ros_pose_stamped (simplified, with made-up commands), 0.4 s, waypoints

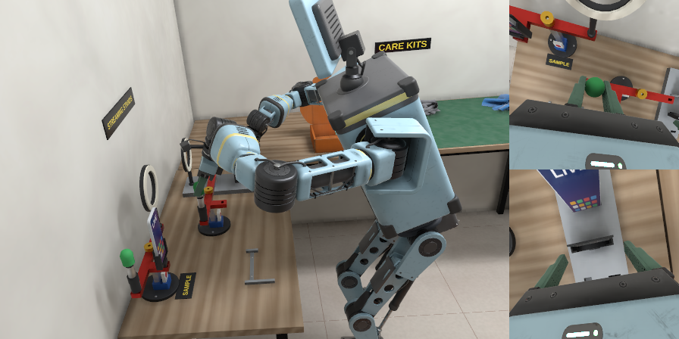R 485 -315 893, 43 0 -90, 0 -100 0, 104. L 579 138 1054, 45 -1 -89, 0 -100 1, 30. Base. Camera 342 1261 1703, 5 -88 -47, -100 -1 -9
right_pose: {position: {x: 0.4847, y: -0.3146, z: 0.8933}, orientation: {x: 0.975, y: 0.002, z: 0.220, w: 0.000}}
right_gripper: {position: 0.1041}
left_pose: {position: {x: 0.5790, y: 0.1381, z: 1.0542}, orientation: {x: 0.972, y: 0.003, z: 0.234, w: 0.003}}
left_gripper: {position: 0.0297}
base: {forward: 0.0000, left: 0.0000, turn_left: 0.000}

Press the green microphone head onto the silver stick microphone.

right_pose: {position: {x: 0.4846, y: -0.3147, z: 0.8933}, orientation: {x: 0.975, y: 0.002, z: 0.220, w: 0.000}}
left_pose: {position: {x: 0.5788, y: 0.1381, z: 1.0476}, orientation: {x: 0.972, y: 0.002, z: 0.234, w: 0.003}}
left_gripper: {position: 0.0002}
base: {forward: 0.0001, left: -0.0001, turn_left: 0.000}
